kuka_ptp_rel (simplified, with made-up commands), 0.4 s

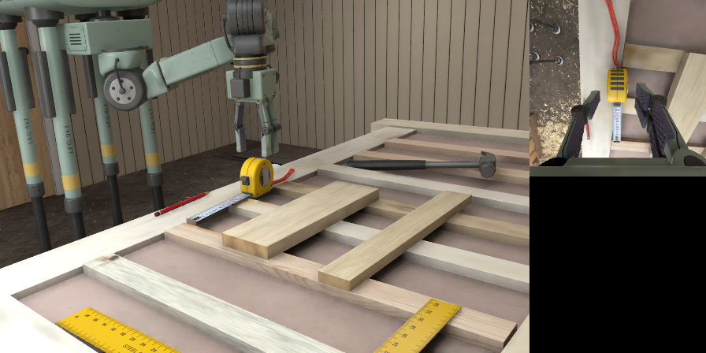R joints -40 107 82 92 -107 -98 29, 747 -75 141, 0 0 -100, 99 12 0, 57. Torso joints 570. Camera 1464 -842 385, -64 71 -28, 75 66 -6

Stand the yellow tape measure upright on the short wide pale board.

PTP_REL {A1 -0.63, A2 -2.87, A3 3.00, A4 2.76, A5 2.88, A6 3.36, A7 -0.98}
